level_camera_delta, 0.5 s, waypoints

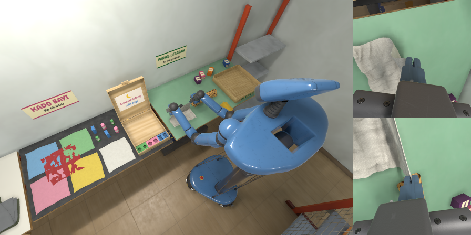R 213 1337 1058, -23 91 35, -49 -42 76, 2. L 9 1337 927, -11 90 41, -23 -43 87, 2. Base. Camera 2323, 4 84 54, 100 -5 0

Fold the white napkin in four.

R510525475510500505498 L510525485510500502498 B501500500
